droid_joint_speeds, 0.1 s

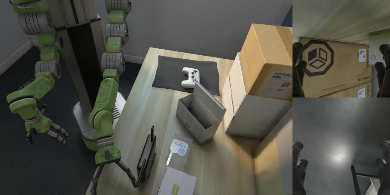R joints 23 -22 85 53 111 159 29, 445 -348 38, 0 1 -100, 52 85 0, 126, tips 18 -74 147, 18 74 147, -18 74 147, -18 -74 147. L joints -33 51 9 31 -20 -38 -46, 804 -184 80, 86 -22 -46, 25 97 0, 126, tips 18 74 147, 18 -74 147, -18 -74 147, -18 74 147. Torso joints 550. Camera 1058 -203 823, -58 34 -75, 50 87 0

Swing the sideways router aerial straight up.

[0.00, 0.00, 0.00, 0.00, 0.00, 0.00, 0.00, 0.00, 0.000, 0.000, 0.000, 0.000, 0.000, 0.000, 0.000, 0.000, 0.000, 0.000, 0.000, 0.000, -0.01, 0.04, 0.10, 0.00, 0.08, -0.18, 0.00, 0.00, 0.000, 0.000, 0.000, 0.000, 0.000, 0.000, 0.000, 0.000, 0.000, 0.000, 0.000, 0.000, 0.000]
